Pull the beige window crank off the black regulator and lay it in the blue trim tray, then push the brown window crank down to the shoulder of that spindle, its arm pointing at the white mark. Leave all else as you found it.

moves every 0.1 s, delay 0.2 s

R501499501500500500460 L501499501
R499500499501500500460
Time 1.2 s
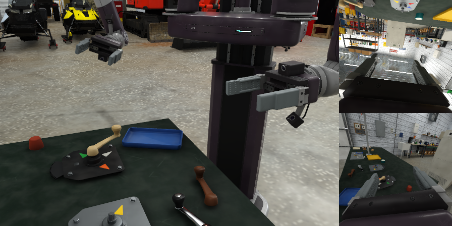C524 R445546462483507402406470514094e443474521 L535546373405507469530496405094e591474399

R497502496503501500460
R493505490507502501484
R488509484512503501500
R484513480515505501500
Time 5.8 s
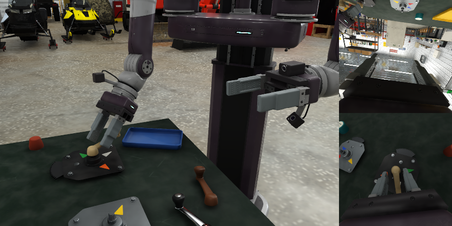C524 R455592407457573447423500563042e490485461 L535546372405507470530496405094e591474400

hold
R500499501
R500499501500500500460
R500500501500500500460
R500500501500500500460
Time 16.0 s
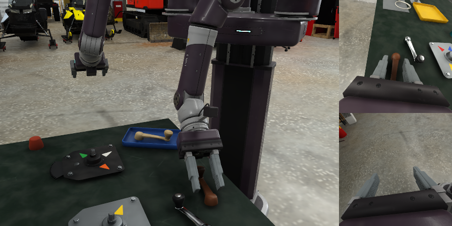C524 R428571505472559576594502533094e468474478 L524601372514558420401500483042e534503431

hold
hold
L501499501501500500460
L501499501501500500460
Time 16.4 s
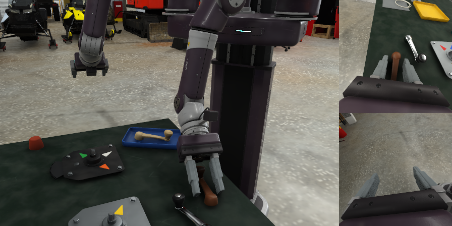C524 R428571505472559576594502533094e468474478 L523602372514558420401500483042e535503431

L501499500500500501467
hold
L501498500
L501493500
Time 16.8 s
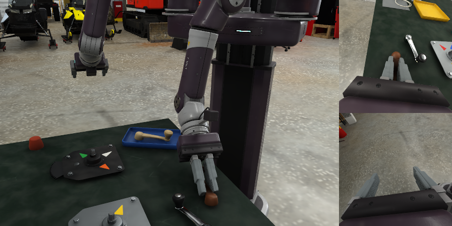C524 R428571505472559576594502533094e468474478 L523602372514558420401500483016e535503431

L501486500
L501477500
L501471500
L501474500
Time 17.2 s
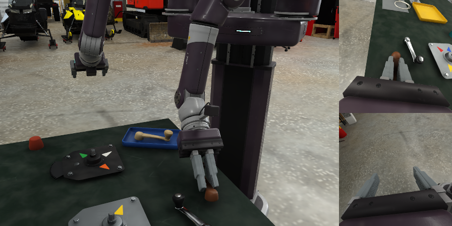C524 R428571505472559576594502533094e468474478 L523596372513559420401499484016e535497430

L502482500
L502491500
hold
hold
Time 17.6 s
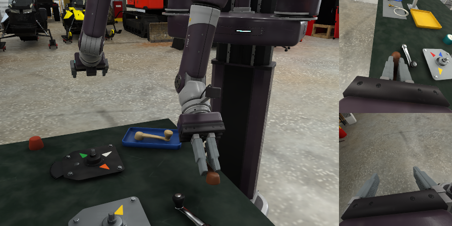C524 R428571505472559576594502533094e468474478 L523588372513558420401500483016e535489431

hold
L495498504500502499500
L487498507501505499500
L475497513503509500500
L464496518504513499500
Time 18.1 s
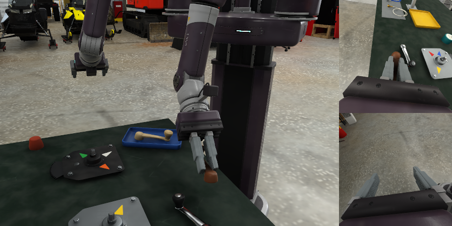C524 R428571505472559576594502533094e468474478 L520588373511559420401501487016e534489432

L457496522505516499500
L453495524506518499500
L452495525506518499500
L452495525505518499500
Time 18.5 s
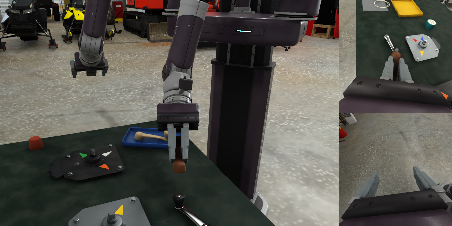C524 R428571505472559576594502533094e468474478 L502587382495564424401503510016e530486439

L452496525505518499500
L451495525506518499500
L451494526506518499500
L453495526506518499500
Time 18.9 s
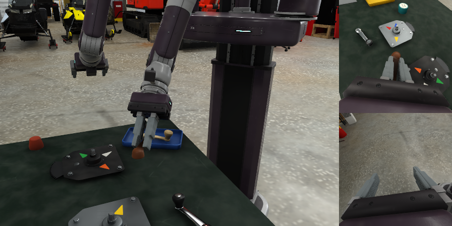C524 R428571505472559576594502533094e468474478 L480585394477570433407504536016e526484444

L455496525505517499500
L459498523505516499500
L471503516504512500500
L481506510503508500500
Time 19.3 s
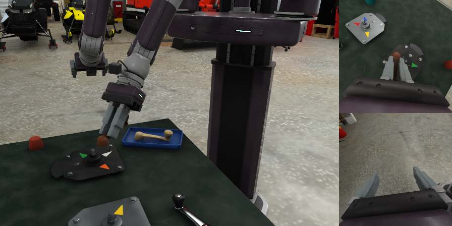C524 R428571505472559576594502533094e468474478 L461584405464576446419503558016e522484448

L491506505
L499505502
hold
hold
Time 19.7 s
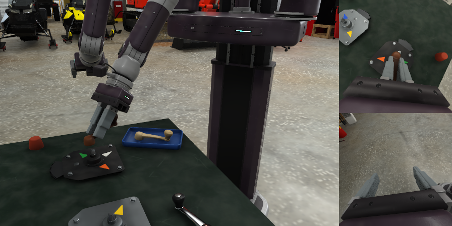C524 R428571505472559576594502533094e468474478 L455587408461577450423502564016e520488448

hold
L501499500
hold
hold
L503500500
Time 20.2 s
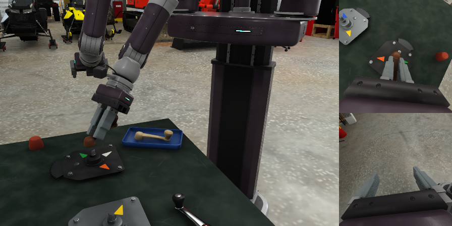C524 R428571505472559576594502533094e468474478 L455588408461577450423502564016e520488448

L504502499
L504503499499500500500
L505504500
L504504500
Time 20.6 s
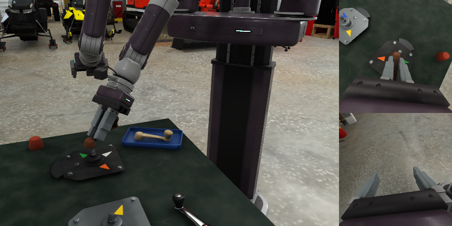C524 R428571505472559576594502533094e468474478 L456589407461577450423502564016e520489448

L502503500
L501504500
L501504500
L502503500
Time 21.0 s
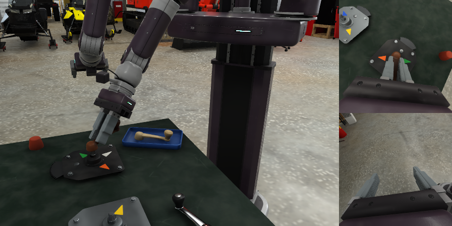C524 R428571505472559576594502533094e468474478 L457591407461577450423503564016e521491448

hold
L501500500
L501500500
hold
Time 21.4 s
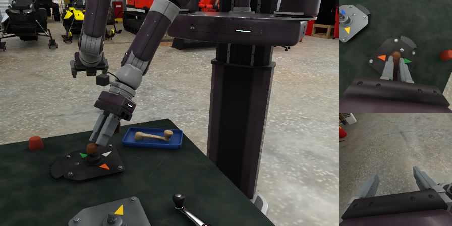C524 R428571505472559576594502533094e468474478 L457592407461577450423502564016e521492448

hold
L501500500499500501500
L501502500499500502500
L501505499
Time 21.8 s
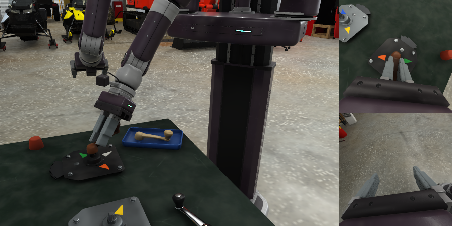C524 R428571505472559576594502533094e468474478 L457592407460576449423502564016e521493448

L501506499501500500500
L500506498501500499500
L500505498501500499500
hold
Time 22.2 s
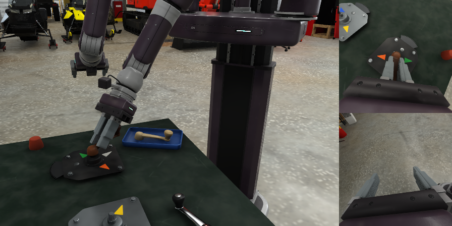C524 R428571505472559576594502533094e468474478 L457594408460576449423502564016e521495448

hold
hold
L500503498
L500502498501501500526
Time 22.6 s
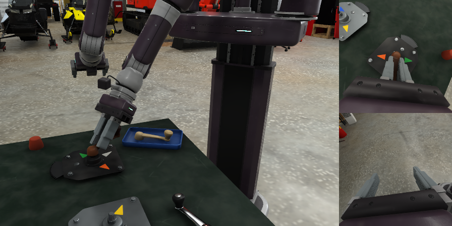C524 R428571506472559576594502533094e468474478 L457594408460576449423502564016e521495448

L500501498
hold
hold
hold
L502495502
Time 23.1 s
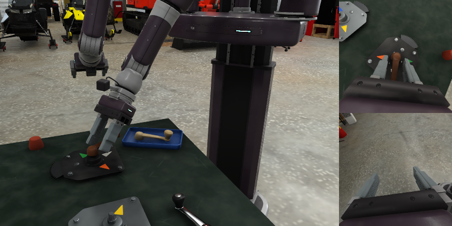C524 R428571505472559576594502533094e468474478 L456595407460577450423501564042e521495447

L503490502
L505483504
L509477506500500499540
L516471509500500499540
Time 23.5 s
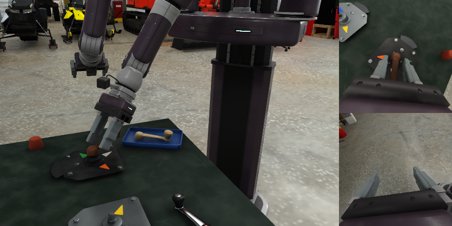C524 R428571505472559576594502533094e468474478 L457592408460577450423501564042e521491448

L524468511500500500540
L531467513500499500522
L536468515
L535471514
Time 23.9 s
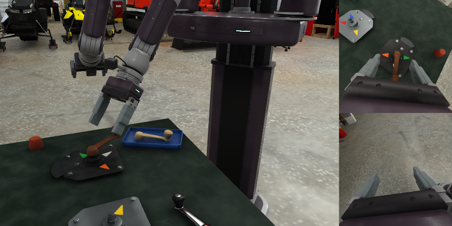C524 R428571505472559576594502533094e468474478 L465579412459577451424501565093e527474451

L532474513
L524481509
L515489505
L508495502
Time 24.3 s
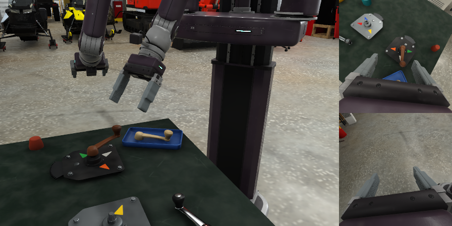C524 R428571505472559576594502533094e468474478 L478567418460577450423501564094e535460454

hold
hold
L502499501
L502499501
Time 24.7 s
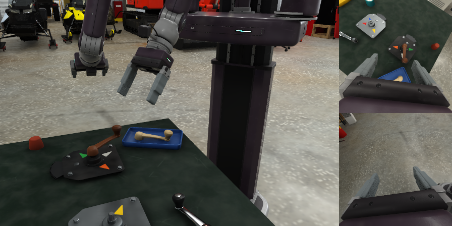C524 R428571505472559576594502533094e468474478 L481565418460577450423502564094e536459455

hold
hold
hold
hold
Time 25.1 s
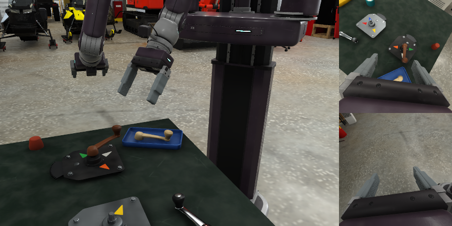C524 R428571505472559576594502533094e468474478 L481565418460577450423502564094e536459455

hold
hold
hold
hold
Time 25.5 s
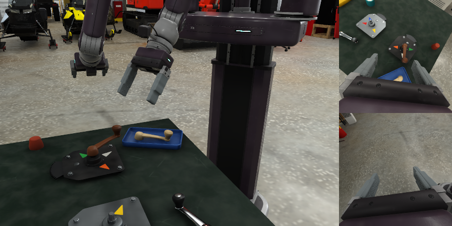C524 R428571505472559576594502533094e468474478 L481565418460577450423502564094e536459455

hold
hold
hold
hold
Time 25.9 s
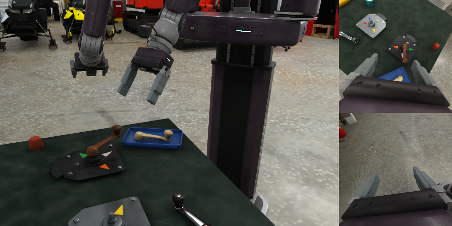C524 R428571505472559576594502533094e468474478 L481565418460577450423502564094e536459455

done
